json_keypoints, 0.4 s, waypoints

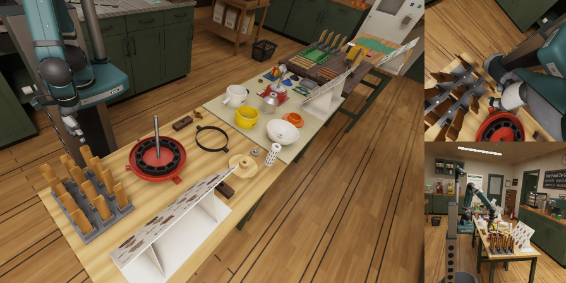R 366 -147 1003, 60 1 -80, -80 -1 -60, 1, tips 17 45 122, 23 61 91, 5 62 96. Base. Camera 989 -294 1585, -38 59 -71, 75 65 13
{"arm": {"points": [293.9, -147.6, 1098.9, 374.2, -146.5, 1009.1, 357.5, -146.7, 996.6], "thumb": [16.7, 45.3, 122.5], "index": [22.5, 60.7, 91.5], "middle": [4.8, 61.7, 95.8]}, "base": [0.0, 0.0, 0.000]}

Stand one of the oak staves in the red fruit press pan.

{"arm": {"points": [290.7, -144.9, 1027.4, 371.7, -147.5, 938.3, 354.2, -147.0, 925.0], "thumb": [16.6, 45.3, 122.4], "index": [22.5, 60.0, 90.9], "middle": [4.8, 62.0, 96.1]}}
